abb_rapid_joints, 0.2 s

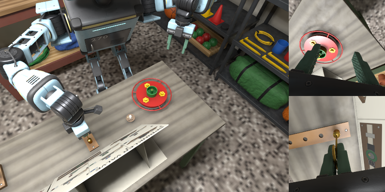R joints 137 34 -101 70 -77 91 -67, 630 -259 111, 0 1 -100, 98 21 0, 4. L joints 149 63 -87 123 -69 91 -162, 426 246 210, 18 -18 -97, 71 70 0, 62. Torso joints 327. Base. Camera 1002 -168 833, -51 23 -83, 39 92 1
T_ROB_R: MoveAbsJ [136.5,34.0,-100.7,70.1,-77.5,91.2,-67.2], vmax, fine, tool0;
T_ROB_R: g_MoveTo 3.5;
T_ROB_L: MoveAbsJ [148.7,62.9,-87.0,123.2,-69.4,91.2,-162.3], vmax, fine, tool0;
T_ROB_L: g_MoveTo 62.1;
Set_torso [326.7];
Set_base [0.0,0.0,0.0];

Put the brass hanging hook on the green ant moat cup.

T_ROB_R: MoveAbsJ [137.5,33.8,-100.2,69.5,-77.1,92.5,-67.4], vmax, fine, tool0;
T_ROB_R: g_MoveTo 0.0;
